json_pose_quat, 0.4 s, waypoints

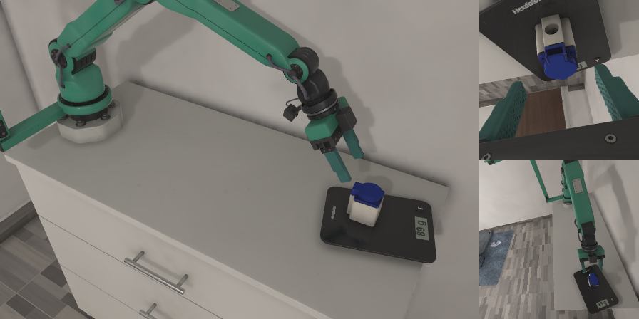R 717 34 137, 55 3 -84, -5 100 0, 72. Camera 877 -633 679, -41 66 -63, 85 52 -1
{"arm": {"position": [0.717, 0.034, 0.137], "rotation": [0.286, -0.022, 0.958, 0.007], "gripper": 0.072}}

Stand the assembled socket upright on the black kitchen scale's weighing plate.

{"done": true}
